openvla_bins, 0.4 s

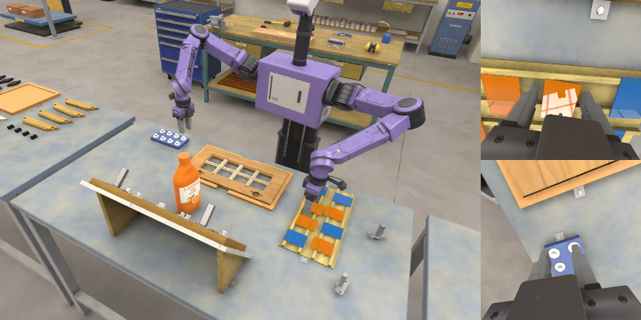R -259 -148 1414, -4 79 61, -58 48 -66, 35. L 274 172 1166, -4 79 61, 55 -49 68, 66. Base. Camera 865, 4 -79 -61

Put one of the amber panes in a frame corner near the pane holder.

128 128 128 128 128 128 94 128 128 128 128 128 128 126 128 128 128
